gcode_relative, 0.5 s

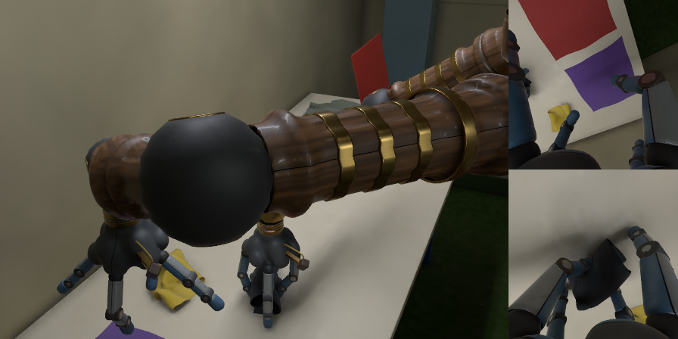R 571 58 24, 1 1 -100, 93 36 1, 39, tips 0 -15 181, 95 0 186, 0 44 186, -97 0 186. L 666 394 229, 0 0 -100, -28 96 0, 89, tips 0 54 179, 146 0 157, 0 -54 179, -146 0 158. Base. Camera 136 910 870, 42 -77 -47, -89 -46 -4

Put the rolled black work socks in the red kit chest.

T1 G91 G1 X-0.3 Y-4.1 Z28.6 A0.0 B0.0 C0.0 S17.3
T1 M100 (thumb) 0.0 2.9 -1.7
T1 M100 (index) -8.9 0.0 0.8
T1 M100 (middle) -0.2 -10.0 -0.6
T1 M100 (ring) 7.3 0.0 0.8
T2 G91 G1 X0.0 Y0.0 Z0.0 A0.0 B0.0 C0.0 S89.5
